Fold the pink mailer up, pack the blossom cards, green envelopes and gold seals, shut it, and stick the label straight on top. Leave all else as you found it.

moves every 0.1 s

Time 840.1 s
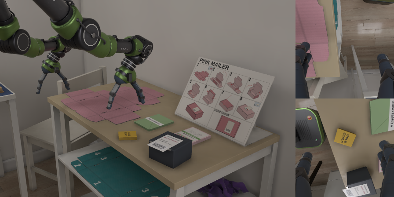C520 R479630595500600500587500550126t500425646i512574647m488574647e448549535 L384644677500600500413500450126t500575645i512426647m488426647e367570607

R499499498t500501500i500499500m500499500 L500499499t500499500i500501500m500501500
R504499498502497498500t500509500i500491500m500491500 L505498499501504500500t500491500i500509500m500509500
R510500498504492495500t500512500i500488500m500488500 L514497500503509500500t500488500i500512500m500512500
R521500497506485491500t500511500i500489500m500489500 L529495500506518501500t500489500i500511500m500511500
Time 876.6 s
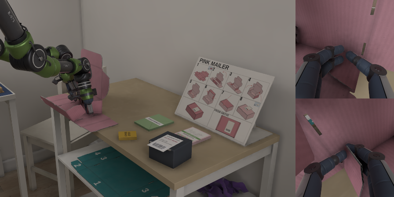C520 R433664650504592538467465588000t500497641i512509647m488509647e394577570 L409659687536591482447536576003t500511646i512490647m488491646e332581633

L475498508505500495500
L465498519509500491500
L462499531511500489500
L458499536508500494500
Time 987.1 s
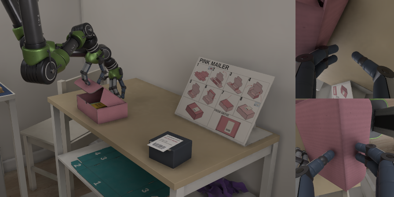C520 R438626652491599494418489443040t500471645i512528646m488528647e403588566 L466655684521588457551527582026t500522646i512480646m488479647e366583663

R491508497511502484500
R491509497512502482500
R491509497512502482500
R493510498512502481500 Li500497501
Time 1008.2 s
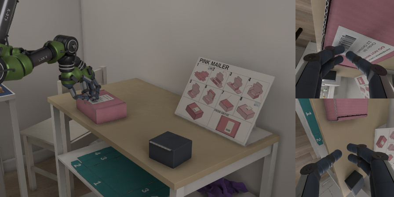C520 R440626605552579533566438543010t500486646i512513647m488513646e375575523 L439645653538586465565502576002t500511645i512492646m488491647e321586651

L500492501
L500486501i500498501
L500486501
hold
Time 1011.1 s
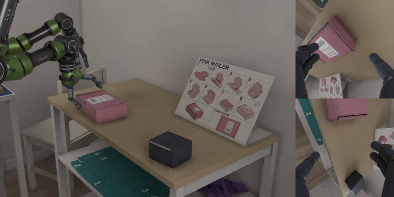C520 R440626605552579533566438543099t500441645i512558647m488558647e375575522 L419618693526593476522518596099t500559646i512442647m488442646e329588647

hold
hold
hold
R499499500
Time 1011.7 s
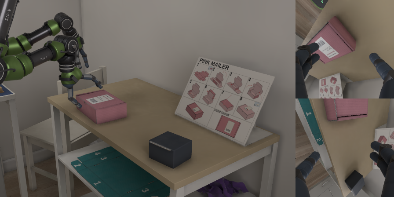C520 R440626605552579533566438543099t500441645i512558647m488558647e375575522 L419618693526594477522518596099t500559646i512442647m488442646e329588647

hold
hold
hold
hold
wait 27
done
